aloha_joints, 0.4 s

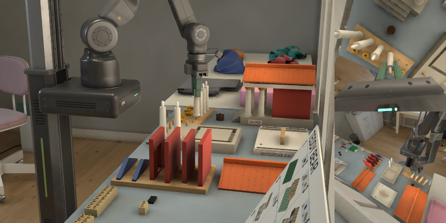R joints -35 43 114 0 22 0, 382 149 113, 0 0 -100, 58 -81 0, 18. Torso joints 541. Base. Camera 757 -1552 521, -27 93 -27, 96 27 -1
[-0.616, 0.756, 1.998, -0.001, 0.391, -0.003, 0.17, 0.541, 0.000, 0.000, 0.000]

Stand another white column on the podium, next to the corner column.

[-0.556, 0.645, 2.023, -0.002, 0.476, -0.100, 0.00, 0.541, 0.000, 0.000, 0.000]
